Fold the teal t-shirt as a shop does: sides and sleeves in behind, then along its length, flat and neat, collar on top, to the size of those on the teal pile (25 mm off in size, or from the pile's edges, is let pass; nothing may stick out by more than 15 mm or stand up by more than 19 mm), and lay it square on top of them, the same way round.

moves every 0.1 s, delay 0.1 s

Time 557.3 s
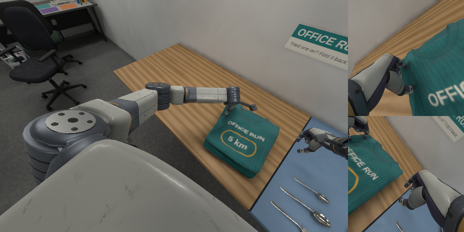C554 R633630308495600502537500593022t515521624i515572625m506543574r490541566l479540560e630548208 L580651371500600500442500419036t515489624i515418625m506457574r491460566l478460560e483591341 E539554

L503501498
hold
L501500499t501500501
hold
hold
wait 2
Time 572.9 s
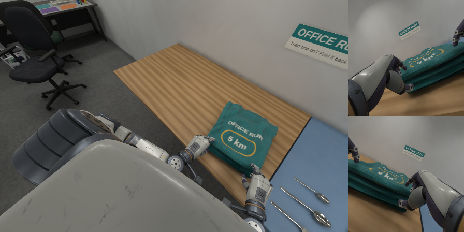C554 R580650286520574565548435559029t515516624i515578626m507543574r490540566l479539559e619591198 L543650317560573532452565441030t515484625i515422625m506456574r490460566l479461560e429612322 E539554

R510498508491500507500 L506497511491500507500
R510498508492500507500e509484503 L505497511491500507500
R508498507492500507500t500504499i500495499 L505498509492500507500t500495500i500505500
R505501505492500507500t501517497i502483497m500500498r500501498l500501498 L503501506492500507500
R502503503491500507500t500506499i500494499m500501500r500501500l500501500 L502503503492500507500t500499500i500502500
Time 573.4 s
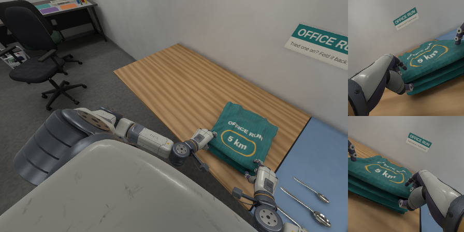C554 R584650290510584553555451567026t515518624i515575625m507543574r490540566l479539559e623584199 L546649322550584520445549433027t515482625i515424625m506456574r490460566l479461560e431608327 E539554

R501504501491500507500t501517497i502484497m500500498r500500498l500500498 L501504502491500507500t501492499i501507499m500500499r500500499l500500499
R502503502492500507500t500495502i499506502m500500502r500500501l500500501 L502504501491500507500t500499500i500501500m499500500r499500500l501500500
R502504502492500507500t499494502 L502503502492500507500t500493499i500507499m500500499r500500499l500500499e508493510
R502504502492500506500 L502503502492500507500t499502500i499498500m500500501r500500501l500500501
R502504502492500506500r500500501 L501504502492500507500
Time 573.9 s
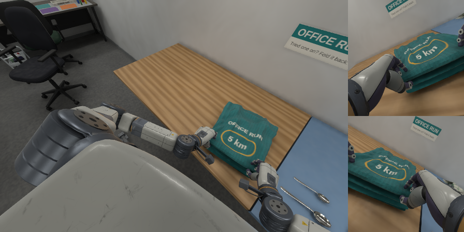C554 R585652290499591540560468573018t515523624i516570626m507543574r490541566l478540559e624580200 L546652322540592508440532427018t515476624i515430625m506456574r490460565l479461559e435606331 E539554

R501503502493500506500 L501504501493500505500i500497501m500500501
L501502501496500503500
R501501500t500502500i499498500 Lt500497500i500502500r500500499l500500499
R501500501i499498499 L501500502t501489498i501510498m500500498r500500498l500500498
R502500502501500499500t500505499i500495499 L502500502502500499500t500498500i500503500m500500499r500500499l501500500
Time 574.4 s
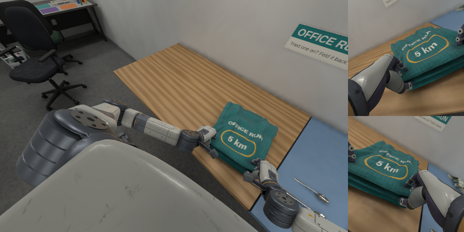C554 R585653291494594533562478575020t515522625i515571626m507543575r490540566l478540559e625579201 L546653322534594500438522425020t515477624i515429625m506456574r490460566l478461560e436605333 E539554

R502500503502500498500t501512497i502488497m500500498r500500498l501500499 L502500503502500498500t501488497i501512497m500500498r500500499l501500499
R502500502503500497500t500505500i500496500m499500500r500499500l501499500e500501502 L502500502503500498500t502477492i503524491m500500497r500500497l501500498
R501500502504500497500i500498501 L501500503504500497500t504465485i506534484
R501500502504500497500t499500501i499500501r500500501 L501500502505500496500i505527487m500500497r500500497l500500497
R502500502504500496500t500503500i500497500 L501500502504500496500m500500497r500500497
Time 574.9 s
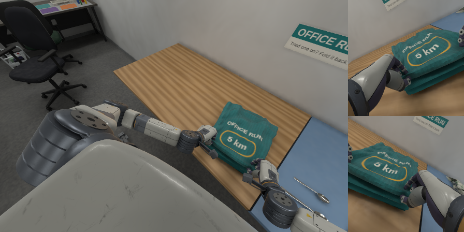C554 R586653292497593537561473574010t515529624i515564625m506543574r490540566l479539559e625579202 L547653323537593504439527426000t517462621i516443622m506456571r490460563l479461557e436605332 E539554

R502499502505500495500t501514496i502487496m500500499r500501499l500501499 L501500501505500496500t502474488i505526487m500500497l501499498
R501500501507500495500t503528489i504474489m500500497r500500497l500500498 L501500501507500495500t502473487i505527486m500500497r500500497l501499498
R501500501508500494500t505535483i507467482l501500497 L501500500508500493500t502472486i505529485m500500497l500499498
R500500500509500492500i503471484m501500497r500500497l501500497 L501500500509500492500t503471486i506530484m500500497r500499497l500500498e495505493
R500500500511500491500m501500497r500500497 L500500501510500491500m500500497l500500498
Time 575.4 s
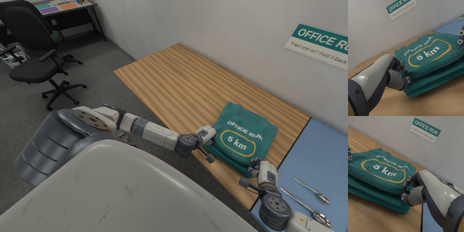C554 R587652293504589546559461571000t517538622i522556624m506543572r490540564l479539557e623583200 L548652324544589513442540429000t517461621i516443623m507456566r490460559l479460554e434608329 E539554

R500501500511500491500i505470483m500500497r500500497l500500498 L500500501511500491500t503470485i506531483m500499498l500499498
R500500500511500491500t505530484i505469482m500500497r500500497l500500498e494512501 L500500499511500491500i507532482m500499498r499499499
R499500499510500492500i506468482m500500497r500500497l500500498 L500500499510500492500t503470484i507533482
R499500499508500494500m500500497l500501498 L499500498508500494500r500499499
Rm500500497r499501498l500501498 L500500500504500496500r500498499
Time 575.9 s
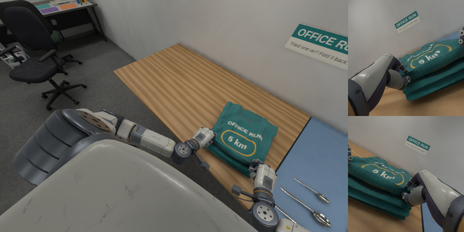C554 R587652293517576562550439561000t514540622i517557624m507543567r491540559l479539554e620590200 L548652325557577529450561439000t517460622i516443624m507455563r490459557l478459551e432611324 E539554

Rt505530484i506467481m500500497 Lt503469484i507534481
Rm500501498r500501498l500501499
Rt506531484r500501499l500501499 L500500500
Ri506467481m500501499 Lt503468483i507535480
Rm500501499r500501499l500501499
Ri506466481r500501499
Rr500501499 Lt503467482
Rr499501499
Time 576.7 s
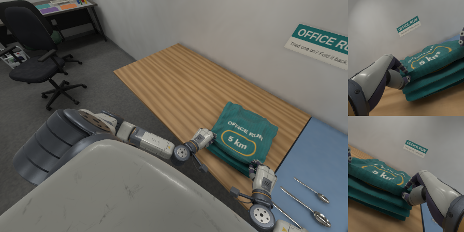C554 R587652293519575564549437560000t514540622i517557625m507545563r490542556l478542551e620590200 L548652325559574531451564440000t517460623i516443625m507455562r490457556l478459551e431612323 E539554

Rt506532483i507466480
Li507536479
R501497501r500501500 L501497502500500501500
R503492503499500501500 L502492504499500502500
R505486506498500502500 L504486506497500502500
R506483507496500503500 L505483507496500502500
R507481508496500503500e508483501 L506481508496500503500
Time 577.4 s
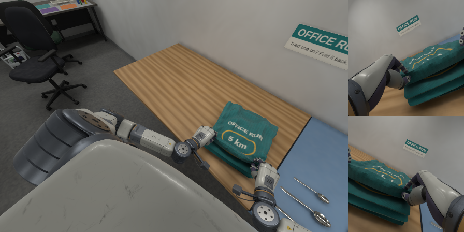C554 R589647295517577562551440562000t514540622i516557625m507545563r490543556l478542551e622587200 L550647327557577528450560438000t517460623i516443625m507455562r490457556l478459551e432610325 E539554

R507480509496500503500e508482503 L507480509496500504500
R508479510495500504500 L508478511495500504500
R509478511494500504500 L509478513495500504500e510487517
R510475513494500505500 L510476513495500505500e512485519
R511474515494500505500 L511475514494500505500e514485519
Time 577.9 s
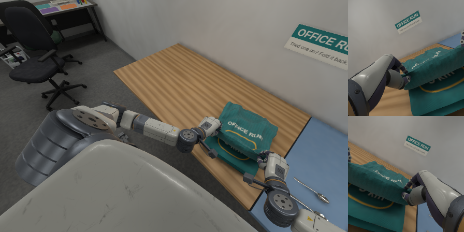C554 R592638299512582555554448566000t514539622i516557625m507545563r490543556l478542551e625579200 L553638332552582523446553434000t517460623i516443625m507455562r490457556l478459551e435606331 E539554

R513474516494500505500 L512474516493500505500e515484518
R513473517493500506500t506533483 L513473518493500506500e516482519
R513472517493500506500i507466480 L513471517493500506500e518480519
R512471517492500506500 L512471516492500506500
R509470514492500507500 L509470514492500507500
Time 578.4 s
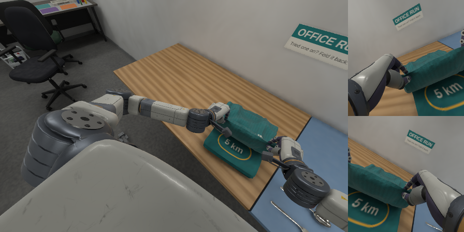C554 R599623308503590544559463572000t514539623i516557625m507545563r490543556l478542551e629565204 L559623340543589512441538428000t517461623i516444625m507455562r490457556l478459551e444595342 E539554

R505469510492500507500i507465480e504469508 L506469510491500507500
R502467507491500507500 L502467507491500507500
R500466505490500507500t506534482 L499466505491500508500t504465481
R498464504490500508500 L498464504491500508500
R498463503490500508500t506535481 L498463504490500508500e514473513
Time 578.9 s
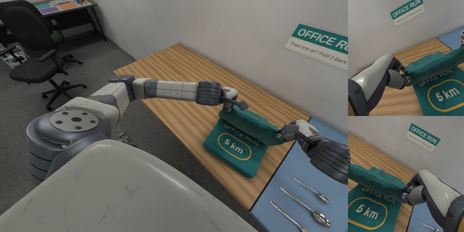C554 R599607311491595530562482576000t514538623i516556625m507545563r490543556l478542551e630550207 L560607343531595498438519424000t517462623i517444625m507455562r490457556l478459551e451584349 E539554

R498462503490500509500 L498462503489500508500
R497463502490500509500 L497462501490500509500
R497465501490499508500e497473506 L497464500490500508500
R497466500490499508500 L497465499490500508500
R496466498490500508500 L496467498491499508500
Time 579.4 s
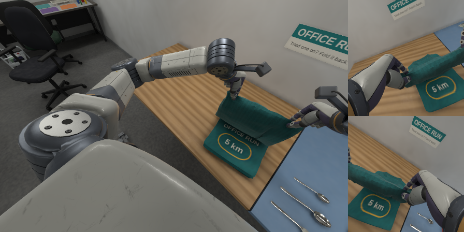C554 R598589312478597514563503578000t514538623i517555625m507545563r490543556l478542551e629537210 L558589343518596481437496423000t517461623i517445625m507455562r490457556l478459551e458572354 E539554

R493468494491500507500 L493468495491499507500
R489470490492500507500 L489470491492500507500
R485471486492499507500 L485471486492500507500
R482473484492499506500 L483473483493500506500
R482477483492500505500 L481476483493500506500e497477504
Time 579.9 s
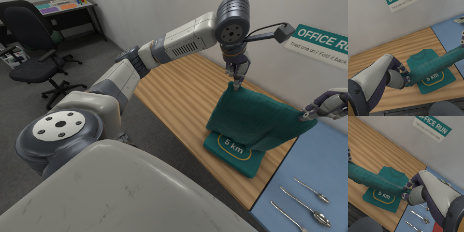C554 R591574306467594500561522576000t514538623i517555625m507545563r490543556l478542551e628530211 L552574337507594468439479424000t516462623i517445625m507455562r490457556l478459551e463564356 E539554

R481481483493500505500 L481480483493500505500e492472504
R482485484494500505500i507466480e497488497 L482485484494500505500e489472503
R483488483494499505500 L483489483494500505500e491478502
R484489483495500504500 L484490483494500504500e492484501
R484491483495500504500t506537481 L484491482495500504500e491485501
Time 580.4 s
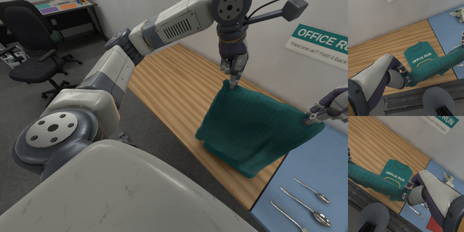C554 R582566297459591490559534573000t513537624i517554625m507545563r490543556l478542551e626524210 L543566329500591458441466427000t516462624i517445625m507455562r490457556l478459551e459552357 E539554

R485493483496500504500 L484492482496500504500e492486501
R485495483496500504500 L485494483496500503500e494490501
R486495483496499503500t507538480i507466479e499498497 L486495484496500503500e494492500
R487496484497499502500 L487497485497500503500e491489500
R488498486497500502500 L488498486497500502500e491488499
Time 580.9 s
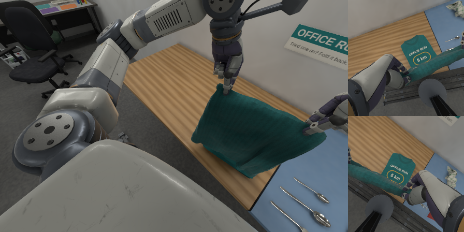C554 R575563288455588485557542571000t513537624i517554625m507545563r490543556l478542551e626523207 L535564320495588452444458429000t516462624i517446625m507455562r490457556l478459551e455546357 E539554

R491499489 L491498489498500501500e494492499
L495499494499500501500e497497500
hold
hold
hold
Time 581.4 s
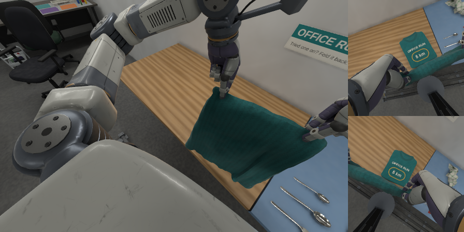C554 R572563285454587483556544570000t513537624i517554625m507545563r490543556l478542551e626522206 L533563317494587451444456429000t516462624i517446625m507455562r490457556l478459551e453544357 E539554

hold
hold
hold
hold
hold
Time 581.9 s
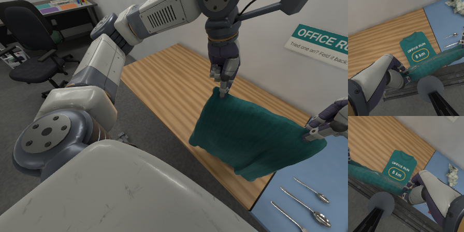C554 R572563286454587483556544570000t513537624i517554625m507545563r490543556l478542551e626522206 L533563317494587451444456429000t516462624i517446624m507455562r490457556l478459551e453544357 E539554

hold
hold
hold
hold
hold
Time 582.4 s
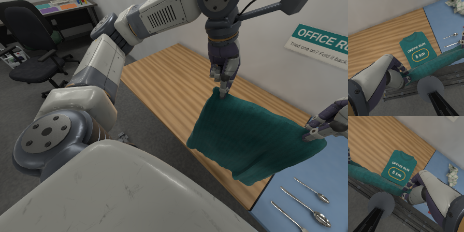C554 R572563286454587483556544570000t513537624i517554625m507545563r490543556l478542551e626522206 L533563317494587451444456429000t516462624i517446624m507455562r490457556l478459551e453544357 E539554

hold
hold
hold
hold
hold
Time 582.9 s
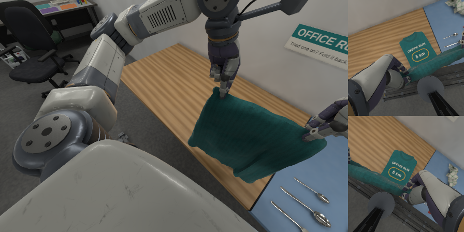C554 R572563286454587483556544570000t513537624i517554625m507545563r490543556l478542551e626522206 L533563317494587451444456429000t516462624i517446624m507455562r490457556l478459551e453544357 E539554

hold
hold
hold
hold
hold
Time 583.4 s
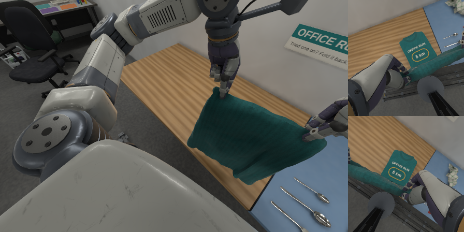C554 R572563286454587483556544570000t513537624i517554625m507545563r490543556l478542551e626522206 L533563317494587451444456429000t516462624i517446624m507455562r490457556l478459551e453544357 E539554

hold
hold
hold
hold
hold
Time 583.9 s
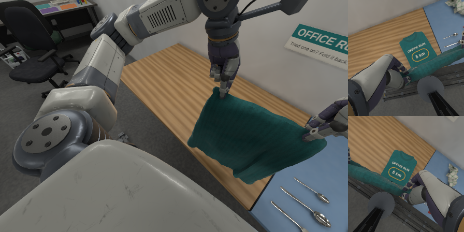C554 R572563286454587483556544570000t513537624i517554625m507545563r490543556l478542551e626522206 L533563317494587451444456429000t516462624i517446624m507455562r490457556l478459551e453544357 E539554

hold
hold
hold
B501503500
B502509498
B502516497
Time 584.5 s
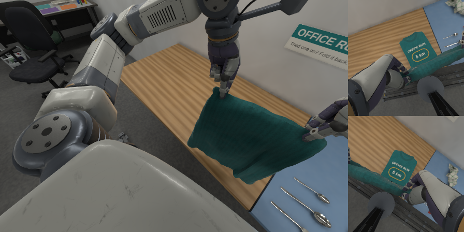C554 R572563286453587483556544570000t513537624i517554625m507545563r490543556l478542551e625522207 L533563317494587451444456429000t516462624i517446624m507455562r490457556l478459551e452544358 E539554

B504524496
B506531495
B506538493
B507543492
B508549491
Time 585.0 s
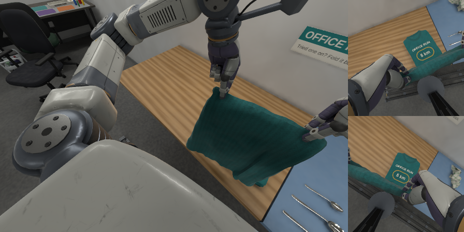C554 R572563286453587483556544570000t513537624i517554625m507545563r490543556l478542551e626522207 L533563317494587451444456429000t516462624i517446624m507455562r490457556l478459551e453544357 E539554

B508554491
B509559490
B509563489
B509566488
B509568488
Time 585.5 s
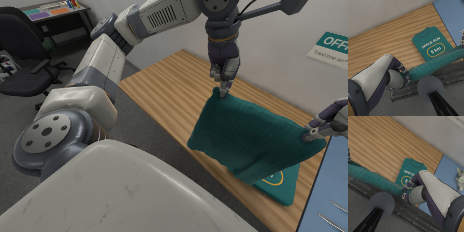C554 R572563286454587483556544570000t513537624i517554625m507545563r490543556l478542551e626522206 L533563317494587451444456429000t517462624i517446624m507455562r490457556l478459551e453544357 E539554

B508570488
B507572487
B507572487
B506572487
B505570488
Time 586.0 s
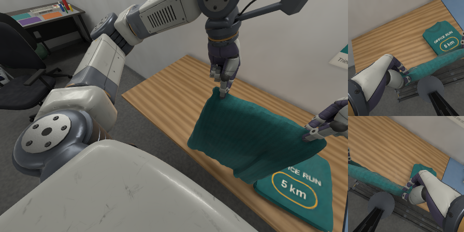C554 R572563286454587483556544570000t513537624i517554625m507545563r490543556l478542551e626522206 L533563317494587451444456430000t517462624i517446624m507455562r490457556l478459551e453544357 E539554

B505568488
B504564489
B502561490
B502556490
B502551491
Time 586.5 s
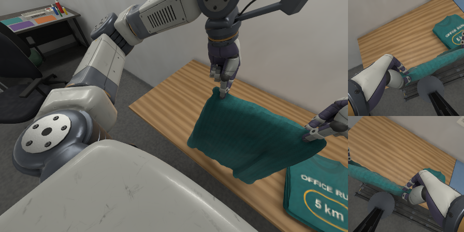C554 R572563286454587483556544570000t513537624i517554625m507545563r490543556l478542551e627522206 L533563317494587451444456430000t517462624i517446624m507455562r490457556l478459551e453544357 E539554

B501546492
B501539493
B500533494
B500526495
B500519497
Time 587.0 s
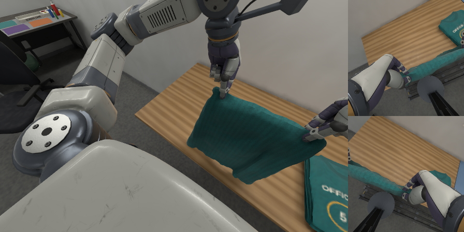C554 R572563285454587483556544570000t513537624i517554625m507545563r490543556l478542551e627522206 L533563317494587451444456430000t517462624i517446624m507455562r490457556l478459551e454544357 E539554

B500511498
hold
hold
hold
hold
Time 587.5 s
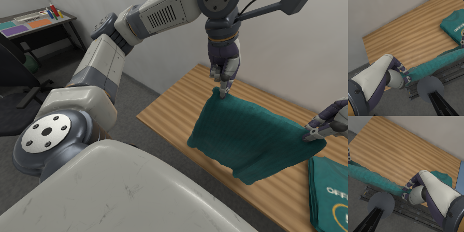C554 R572563286454587483556544570000t513537624i517554625m507545563r490543556l478542551e626522207 L533563317494587451444456429000t517462624i517446624m507455562r490457556l478459551e453544357 E539554

hold
hold
hold
hold
hold
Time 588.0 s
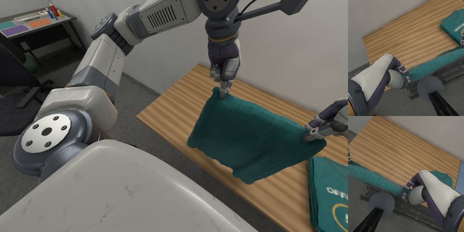C554 R572563286454587483556544570000t513537624i517554625m507545563r490543556l478542551e626522206 L533563317494587451444456429000t517462624i517446624m507455562r490457556l478459551e453544357 E539554

hold
hold
hold
hold
hold
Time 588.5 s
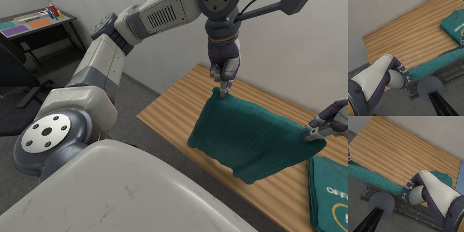C554 R572563286454587483556544570000t513537624i517554625m507545563r490543556l478542551e626522206 L533563317494587451444456429000t517462624i517446624m507455562r490457556l478459551e453544357 E539554

hold
hold
R500503500 L500503500
R500510500e500509500 L500510500e500509500
R500518500e500518500 L500518500e500518500
R500525500e500525500 L500525500e499525500
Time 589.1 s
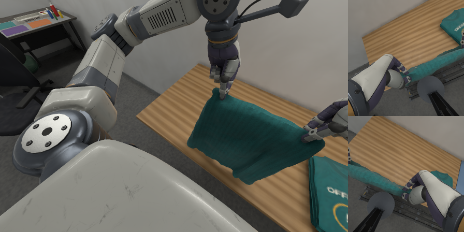C554 R572564286454587483556544570000t513537624i517554625m507545563r490543556l478542551e626523207 L533564317494587451444456429000t517462624i517446624m507455562r490457556l478459551e453545357 E539554

R500527500e500526500 L500527500e499526500
R500527500e500526500 L500527500e499526500
R500525500e500525500 L500525500e500525500
R500524500e500524500 L500523500e500524500
R500519500e500522500 L500519500e501522500
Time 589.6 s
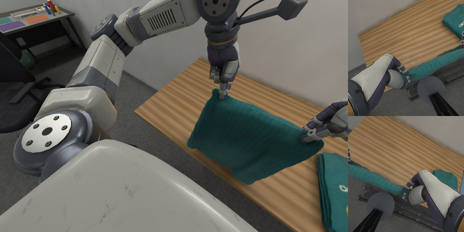C554 R572565286454587483556544570000t513537624i517554625m507545563r490543556l478542551e626523206 L533565317494587451444456429000t517462624i517446624m507455562r490457556l478459551e453545357 E539554

R500511500e499515500 L500511500e502514500
hold
hold
hold
hold
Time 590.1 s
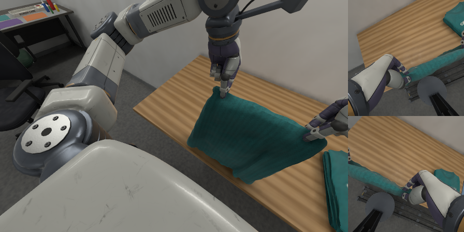C554 R572563286454587483556544570000t513537624i517554625m507545563r490543556l478542551e626522207 L533563317494587451444456429000t517462624i517446624m507455562r490457556l478459551e453544357 E539554

hold
hold
hold
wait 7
R496501494498499502500 L495501494498500501500
R492501489496499503500 L491501489496499503500
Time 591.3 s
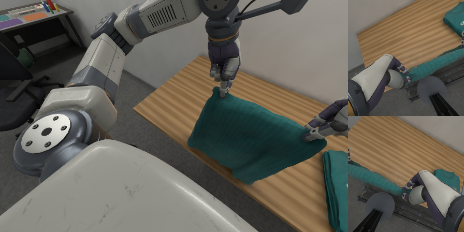C554 R572563285453587483556544570000t513537624i517554625m507545563r490543556l478542551e626522206 L533563317494587451444456430000t517462624i517446624m507455562r490457556l478459551e453544357 E539554

R490502487495499504500 L489502486495499504500
R490503488495499504500 L490503487495500504500
R492505490495499504500 L492505490495500504500
R495506493496500503500 L494506493496500503500
R498508497 L497508497497500502500
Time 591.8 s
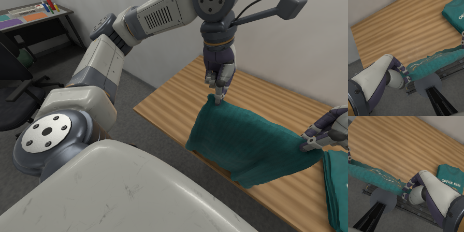C554 R568564280448582475552553567000t513537624i517554625m507545563r490543556l478542551e627524206 L528564311489582444448447433000t517462624i517446624m507455562r490457556l478459551e452545357 E539554

R501511501499500501500 L501511501
R505514506 L505515506
R508517510 L508517511
R510518513501500500500 L510517513501500500500
R511516514502500499500 L511516514502500499500
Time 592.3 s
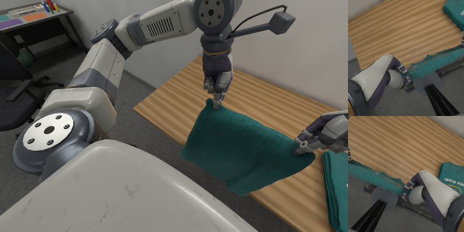C554 R569571282447581474551554566000t513537624i517554625m507545563r490543556l478542551e628527207 L529571313488581443449445434000t517462624i517446624m507455562r490457556l478459551e452549357 E539554

R511515514502500498500 L511515514503500498500
R512514515503500497500e501504505 L511515515503500497500
R512515515503500497500e501503504 L512515516503500497500
R512516516503500498500 L512516516503500498500
R512518516503500498500 L512517516503500498500
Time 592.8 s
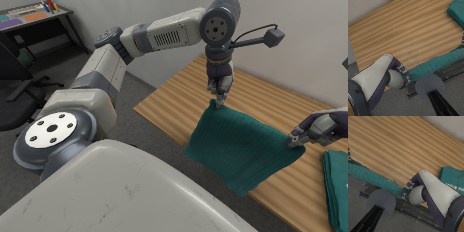C554 R575579289450584478553550569000t513537624i517554625m507545563r490543556l478542551e628530210 L535579320491584446447450432000t517462624i517446624m507455562r490457556l478459551e452554357 E539554

R513518516503500498500 L513518516503500498500
R513518516503501498500 L513518516503500498500
R513518516503501498500 L513518516502500498500
R513519517502500498500 L513519517502500498500
R513519517502500498500 L513520517502499498500
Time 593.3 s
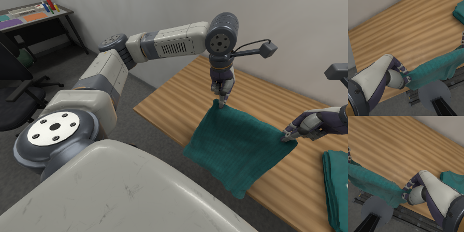C554 R582588298453586482555545571000t513537624i517554625m507545563r490543556l478542551e628535214 L542588329493586450445455430000t517462624i517446624m507455562r490457556l478459551e453558357 E539554

R513520517 L512520517
R513520517 L513520517501500499500
R513521516501500499500e499507510 L513520517501500499500
R514521517e499508510 L513521516501500499500
R513521517501500499500e499509510 L513521517
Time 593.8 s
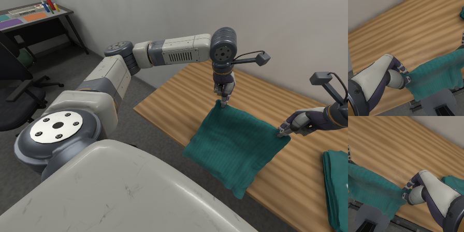C554 R588598306454587483555543571000t513537624i517554625m507545563r490543556l478542551e628539219 L548598337495587451444457429000t517462624i517446624m507455562r490457556l478459551e456563356 E539554

R513521517e499510510 L513521517501500499500
R513521517501500499500e498508511 L513522517
R513521517 L513521517501500499500
R513520516501500499500 L513520517
R513520516 L513520516
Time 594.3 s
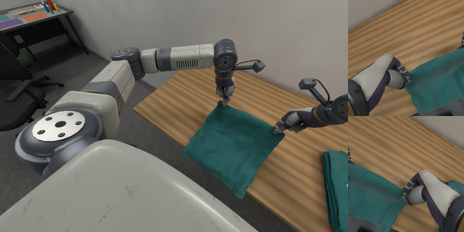C554 R595609315455588484556542572000t513537624i517554625m507545563r490543556l478542551e627544226 L555609346496588452444458428000t517462624i517446624m507455562r490457556l478459551e460567355 E539554

R513520516 L513520516e510505498
R513520517501500500500 L513520516501500499500e510504498
R513519516 L512520516
R512520516 L512520516
R512519515501501499500 L512519515501500500500
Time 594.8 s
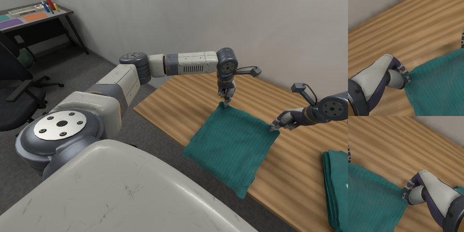C554 R601618322455588484556541572000t513537624i517554625m507545563r490543556l478542551e625549231 L561618353496588453444459428000t517462624i517446624m507455562r490457556l478459551e465570354 E539554

R511518515 L511518515
R512518515 L511518515
R511517514 L511518515
R511517514 L511517514501499499500
R511517514501500499500 L511516513
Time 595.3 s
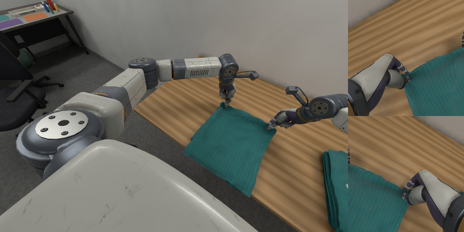C554 R607628330456588485556540572000t513537624i517554625m507545563r490543556l478542551e621557239 L567629361496588453444460428000t517462624i517446624m507455562r490457556l478459551e473574352 E539554

R510516513 L510515513
R510515512 L510515513
R510514512 L509515513
R509514512501500500500 L509514512501500499500
R509512512 L509512511
